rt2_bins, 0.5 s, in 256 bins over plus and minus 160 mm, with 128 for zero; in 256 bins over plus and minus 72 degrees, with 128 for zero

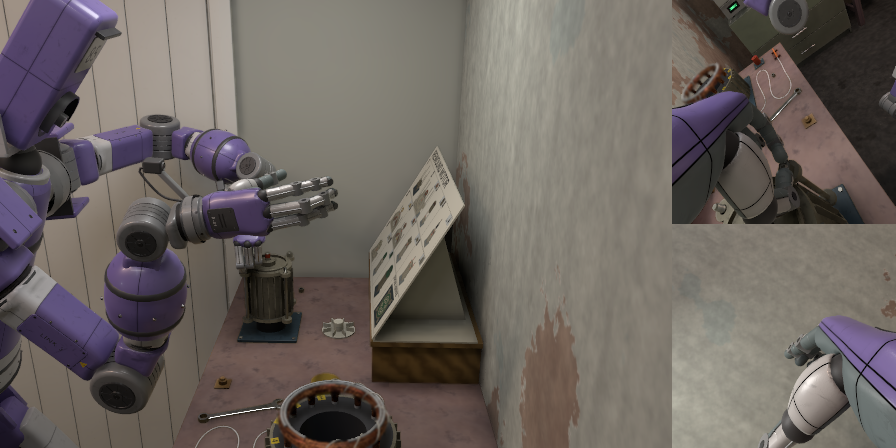R 545 -237 489, 83 53 17, 52 -85 10, 96, tips 15 -12 123, 21 106 124, 4 106 125, -13 107 122. L 433 188 163, -1 0 -100, 9 100 0, 1, tips 18 -34 106, 20 -57 108, 7 -44 68, -10 -40 60. Base. Camera 525 -1099 747, 7 93 -35, 100 -8 0

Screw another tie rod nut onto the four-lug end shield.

0 128 128 128 128 128 128 0 128 128 128 128 128 128 128 128 128 128 128 128 126 127 128 127 127 29 255 128 128 128 128 128 128 128 128 125 128 127 127 128 128 128
